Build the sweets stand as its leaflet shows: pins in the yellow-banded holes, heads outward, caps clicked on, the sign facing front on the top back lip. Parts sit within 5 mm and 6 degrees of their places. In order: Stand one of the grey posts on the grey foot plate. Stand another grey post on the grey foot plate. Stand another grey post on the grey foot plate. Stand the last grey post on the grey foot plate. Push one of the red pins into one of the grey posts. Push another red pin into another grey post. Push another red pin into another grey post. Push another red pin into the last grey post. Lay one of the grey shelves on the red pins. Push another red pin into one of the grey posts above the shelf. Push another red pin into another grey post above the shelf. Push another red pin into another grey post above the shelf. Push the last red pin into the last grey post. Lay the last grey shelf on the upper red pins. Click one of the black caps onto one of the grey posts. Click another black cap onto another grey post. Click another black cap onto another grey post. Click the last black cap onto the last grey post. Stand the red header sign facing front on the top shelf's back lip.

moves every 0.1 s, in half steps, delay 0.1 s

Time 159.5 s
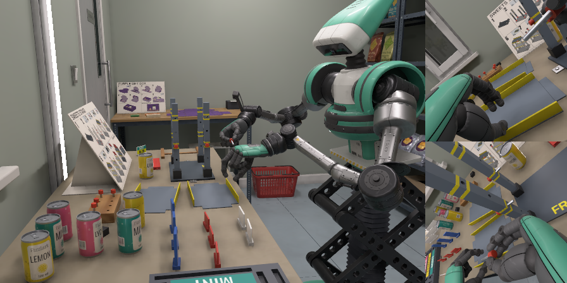C511 R514565579504519402414550506005t515537624i524557625m506556625r490543556l478542551e588563685 L513587539452587492586549514020t515471624i524436626m506436625r490460566l479461560e605578477

R484502612492496503500 Lt500498500i500502500m500502500r500500501l500500501
R483502610492498503500e549440534 Lr500500501l500500501
R482502609492498503500e557502511 Lt500503501i500499501m500499501
R485502609492496503500 Lt500499500i500501500m500501500
R487502613492494503500 Lt500500501i501500500m501500500
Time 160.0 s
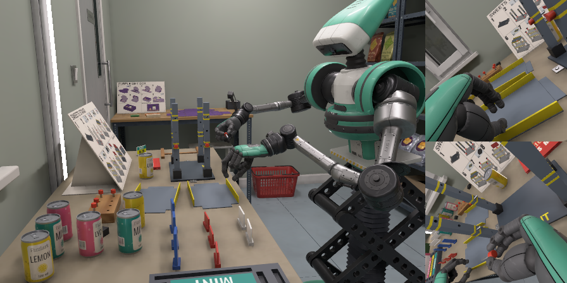C511 R510565607506513401412548501005t515537624i524557625m506556625r490543556l478542551e602545698 L513587539452588492587548514015t515469624i523438626m506438625r490460566l478461559e605578477

R489502611492494503500 Li501500500m500499500
R487502610492496503500 Li500499500m500499500
R486504608491496501500e506526488
R483506608491494501500e490514493
R474508605492494503500 Lt500500499
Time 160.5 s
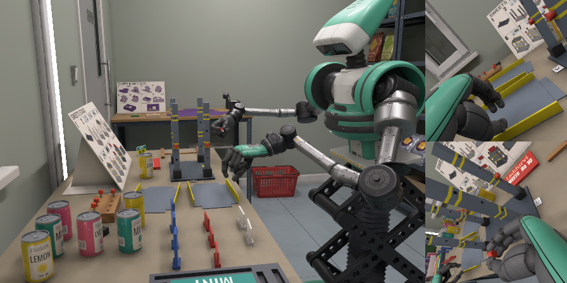C511 R507565637509507401411545495005t515537624i524557625m506556625r490543556l478542551e610557694 L513587539452588492587548514015t515468625i524438625m506438625r490460566l478461559e605578477

R461510597492496503500
R444514579494496502500
R432516556494496502500
R427514518
R434512486
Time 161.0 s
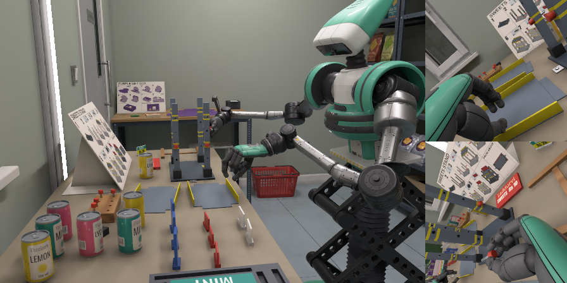C511 R494568658513501401410542488005t515537624i524557625m506556625r490543556l478542551e595558691 L513587539452588492587548514015t515468624i524438625m506438625r490460566l478461559e604578477

R446506472500500500500
R461502473
R481500484
hold
hold
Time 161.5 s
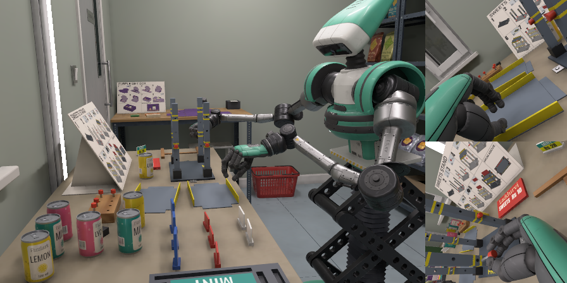C511 R483570653513500401410542488005t515537624i524557625m506556625r490543556l478542551e582560684 L513587539452588492587548514015t515468624i524438625m506438625r490460566l478461559e604578477

hold
hold
R500502490500506500500
R502502479500510500500
R506502474500512500500
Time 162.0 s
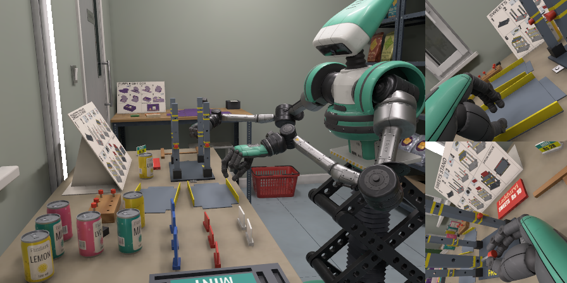C511 R483570651511500401410542491005t515537624i524557625m506556625r490543556l478542551e583560684 L513587539452588492587548514015t515468624i524438625m506438625r490460566l478461559e604578477

R504500478500510500500
R504502482
R501500487
R502500489
R502500489
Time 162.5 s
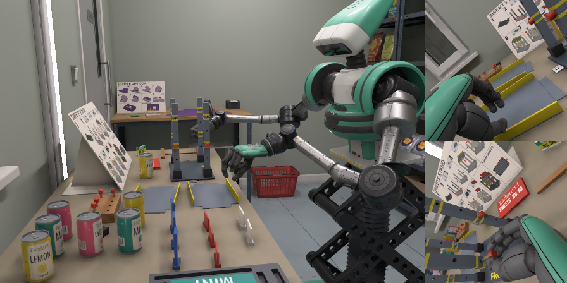C511 R484570646505500400410542495005t515537624i524557625m506556625r490543556l478542551e588562686 L513587539452588492587548514015t515468624i524438625m506438625r490460566l478461559e604578477

hold
R503500493500500500500t500510497i498494498m500497499
hold
hold
R500498497
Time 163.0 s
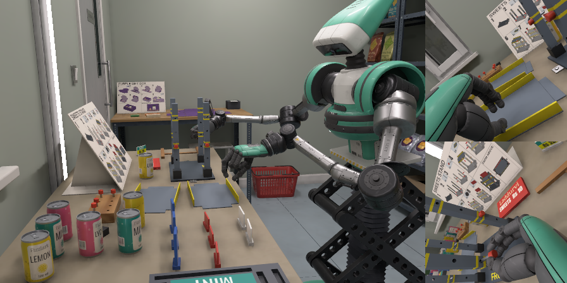C511 R484570646505500400409542496005t515537624i524557625m506557625r490543556l478542551e589562686 L513587539452588492587548514015t515468624i524438625m506438625r490460566l478461559e604578477

R500498500
R501500502
R501500504
R499500508
R498500511
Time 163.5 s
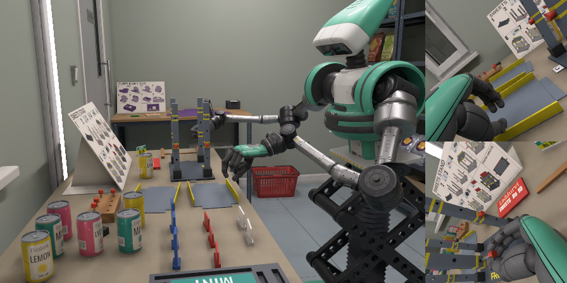C511 R484570647505500400410542496005t515537624i524557625m506557625r490543556l478542551e588562686 L513587539452588492587548514015t515468624i524438625m506438625r490460566l478461559e605578477

hold
R500498503
hold
hold
hold
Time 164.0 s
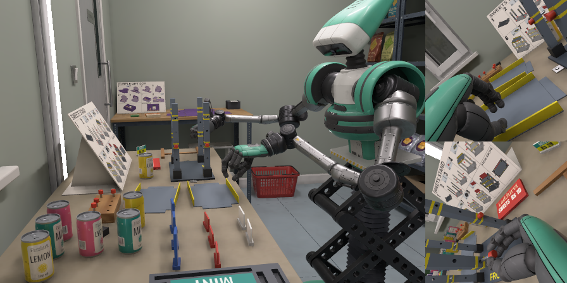C511 R484570648505500400410542496005t515537624i524557625m506557625r490543556l478542551e588562686 L513587539452588492587548514015t515468624i524438625m506438625r490460566l478461559e605578477

hold
hold
hold
R502498496500498500500
R503496493
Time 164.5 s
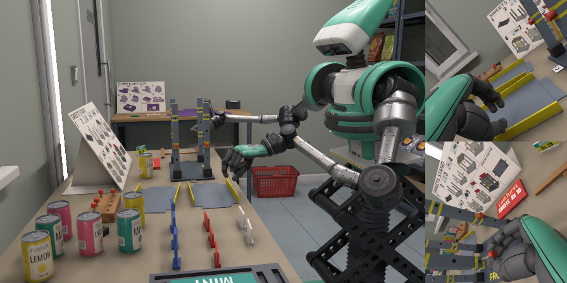C511 R484570648505500400410542496005t515537624i524557625m506557625r490543556l478542551e588562686 L513587539452588492587548514015t515468624i524438625m506438625r490460566l478461559e604578477

R502496489498498501500e500496503
R502498489
R503500493
R502500496
hold
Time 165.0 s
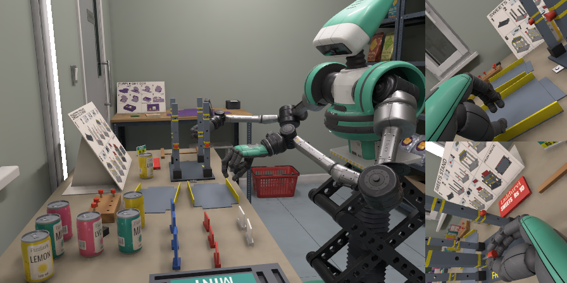C511 R484570646506500400409542494005t515537624i524557625m506557625r490543556l478542551e588561686 L513587539452588492587548514015t515468624i524438625m506438625r490460566l478461559e604578477

hold
R502500489
R503500480t501507498i499495498m500497499
R504498475t500502499i500498499m500499499
R504498478t500499500i500501500m500501500
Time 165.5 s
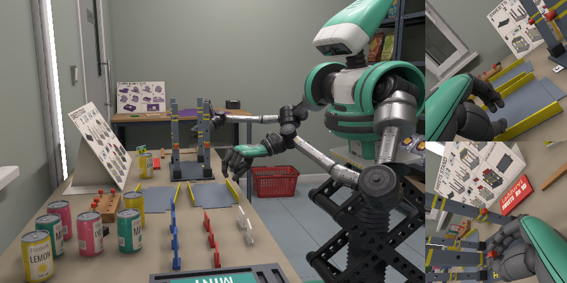C511 R485570643506500400409542494005t515537624i524557625m506557625r490543556l478542551e589562686 L513587539452588492587548514015t515468624i524438625m506438625r490460566l478461559e604578477

R502500486t500499500i500502500
Rt500499500i500502500m500502500
Rt500498500i500502500m500503500
R500498503t500495500i500505500m500506500r500499501l500499501
R497500512r500499502
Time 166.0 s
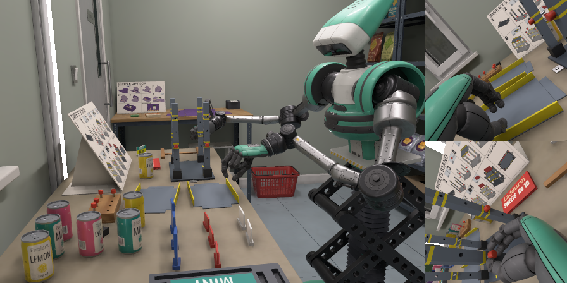C511 R485570641506500400409542494011t514534624i524561625m506560625r490543556l478542551e589562686 L513587539452588492587548514015t515468624i524438625m506438625r490460566l478461559e604578477

R492502523r500498506l501498505
R484508519r500499504l501499503
R480510507t501499500r500499507l501498504
R483508497l501498503
R490504493r500499503
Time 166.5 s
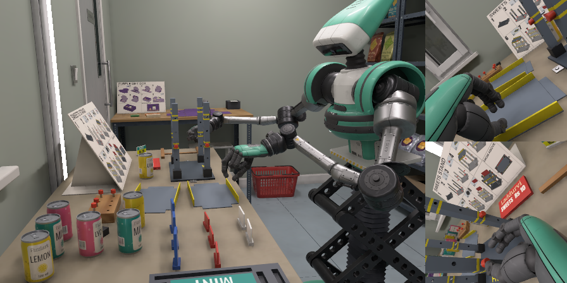C511 R481572644506500400409542494019t515530624i524565625m506564625r490541563l479539556e586563684 L513587539452588492587548514015t515468624i524438625m506438625r490460566l478461559e604578477

R496502488r500500502l500500502
R500500490
R501500494
Rl500501501
R500498503
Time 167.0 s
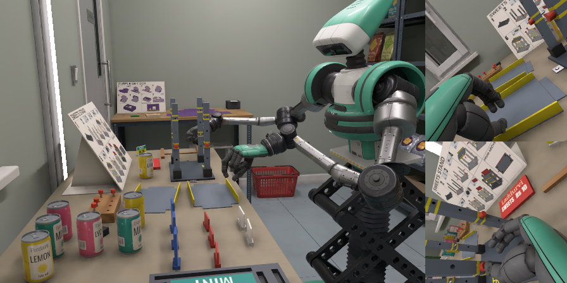C511 R481572642506500400409542494020t515530624i524565625m506564625r490540566l479538559e585563683 L513587539452588492587548514015t515468624i524438625m506438625r490460566l478461559e604578477

R499498506
R499498513
R500500520
R497500524
R496500522
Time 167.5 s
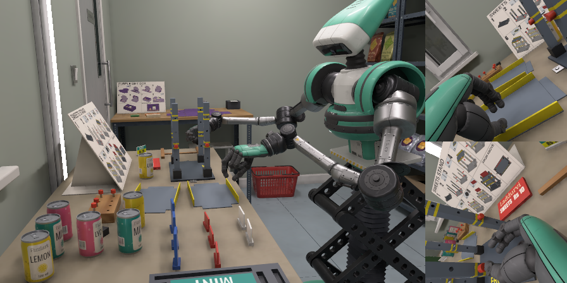C511 R480572645506500400409542494020t515530624i524565625m506564625r490540566l479539560e584563683 L513587539452588492587548514015t515468624i524438625m506438625r490460566l478461559e604578477

R498498514
hold
hold
R500500500
hold
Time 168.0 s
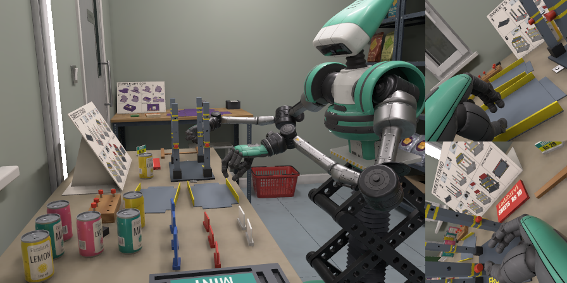C511 R480572648506500400409542494020t515530624i524565625m506564625r490540566l479539560e583562683 L513587539452588492587548514015t515468624i524438625m506438625r490460566l478461559e604578477

R501500494
R503500483
R503500480
R504498485
R502498489
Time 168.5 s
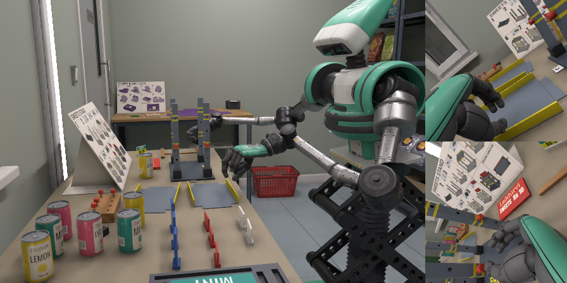C511 R480572645506500400409542494020t515530624i524565625m506564625r490540566l479539560e584563683 L513587539452588492587548514015t515468624i524438625m506438625r490460566l478461559e604578477

R502500489
R502500489
R502500489
R501498492
hold
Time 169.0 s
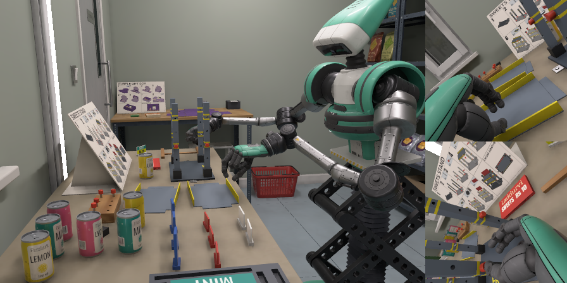C511 R481572642506500400409542494020t515530624i524565625m506564625r490540566l479539560e585564683 L513587539452588492587548514015t515468624i524438625m506438625r490460566l478461559e604578477

R500498503
R499500506
R498500511
R497500517
R497500524
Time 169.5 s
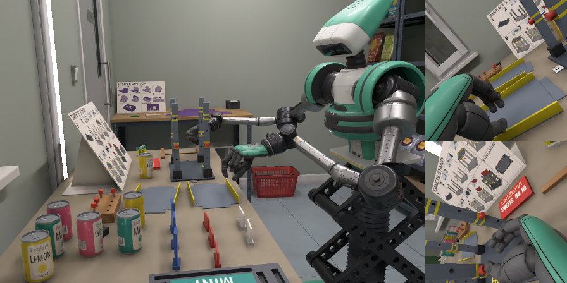C511 R480572643506500400409542494020t515530624i524565625m506564625r490540566l479539560e584563683 L513587539452588492587548514015t515468624i524438625m506438625r490460566l478461559e604578477

R499500526
R498498518
R499498508
hold
hold
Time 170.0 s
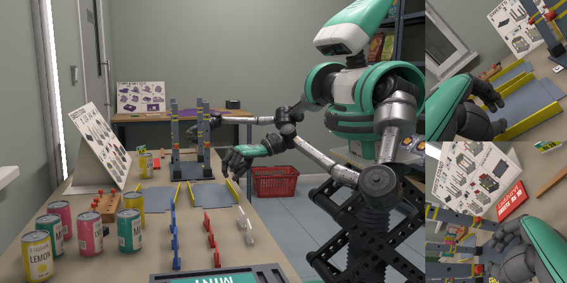C511 R480572648506500400409542494020t515530624i524565625m506564625r490540566l479539560e583563683 L513587539452588492587548514015t515468624i524438625m506438625r490460566l478461559e604578477

hold
hold
hold
hold
L504518495
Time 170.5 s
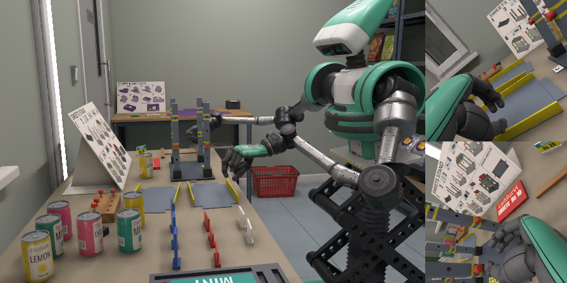C511 R480572648506500400409542494020t515530624i524565625m506564625r490540566l479539560e583563683 L513587539452588492587548514015t515468624i524438625m506438625r490460566l478461559e604578477

L507534490501498502500
L507540490
L505534497t500499500i500503500m500503500
L500528500t500496500i500505500m500505500
L500522500i500505500m500505500
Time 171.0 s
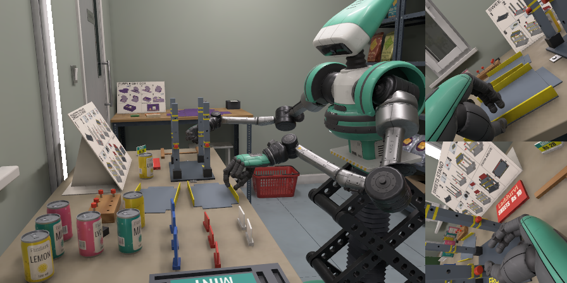C511 R480572648506500400409542494020t515530624i524565625m506564625r490540566l479539560e583563683 L514595537452587492586549515013t515468624i524440625m506439625r490460566l478461559e609579476

L500510500t500497500i500505500m500505500
Lt500497500i500505500m500505500
Lt500497500i500506500m500505500
Lt500496500m500504500
Lt501484494i498509496m499508495r500500499l501500499
